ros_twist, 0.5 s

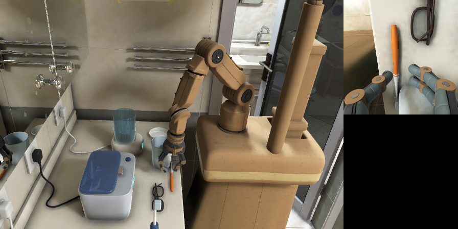R 298 143 905, 7 1 -100, 100 2 7, 22, tips 0 -18 122, 10 17 123, -10 18 123. Camera 352 974 1608, -5 -86 -50, -100 3 5

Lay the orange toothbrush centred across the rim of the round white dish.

twist: {linear: {x: -0.007, y: -0.002, z: -0.020}, angular: {x: -0.01, y: 0.00, z: 0.00}}
gripper: {position: 0.022}
thumb: {thumb_x: 0.000, thumb_y: 0.000, thumb_z: 0.000}
index: {index_x: 0.000, index_y: 0.000, index_z: 0.000}
middle: {middle_x: 0.000, middle_y: 0.000, middle_z: 0.000}
